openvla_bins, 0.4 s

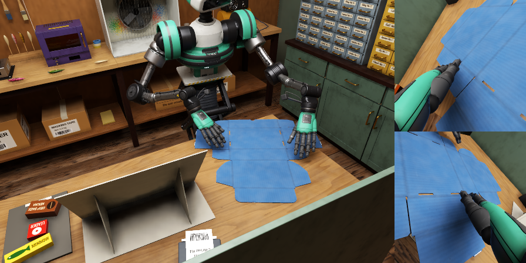R 48 27 1287, 6 80 59, 65 42 -63, 30, tips 55 104 74, 27 144 96, 4 154 102, -17 145 98, -39 122 87. L 439 49 1205, 8 78 61, 32 -60 73, 28, tips 56 -104 74, 26 -140 101, 5 -153 102, -18 -145 97, -40 -121 88. Base. Camera 1584, -6 -81 -58

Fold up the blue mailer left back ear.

130 137 119 129 136 135 81 128 128 128 128 128 128 128 128 128 128 128 128 128 128 128 128 128 128 128 128 128 75 128 128 128 128 128 128 128 128 128 128 128 128 128 128 128 128 128 128
